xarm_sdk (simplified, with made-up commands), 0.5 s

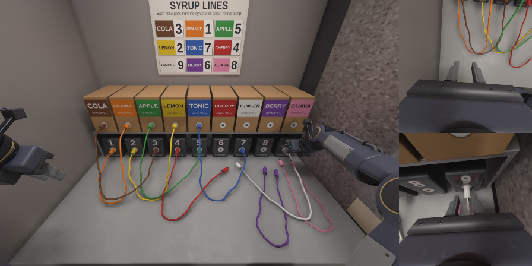R 629 -425 74, 64 -1 -77, -1 -100 1, 30. L 342 386 218, 43 0 -90, 0 -100 0, 30. Base. Head 0 31. Camera 62 0 515, 86 0 -52, 0 -100 0
right.set_servo_cartesian([628.9, -425.2, 73.9, 179.5, -39.9, 0.0])
right.set_gripper_position(228)
left.set_servo_cartesian([342.1, 386.0, 217.6, 180.0, -25.3, 0.0])
left.set_gripper_position(232)
base.move(0.0, 0.0, 0.0)
head.move(0.0, 31.0)

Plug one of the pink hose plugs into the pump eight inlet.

right.set_servo_cartesian([571.6, -392.6, 85.2, 179.5, -40.7, -5.5])
left.set_servo_cartesian([341.7, 386.4, 217.6, 179.9, -25.3, 0.0])
base.move(0.2, -0.1, 0.0)
head.move(0.0, 31.2)
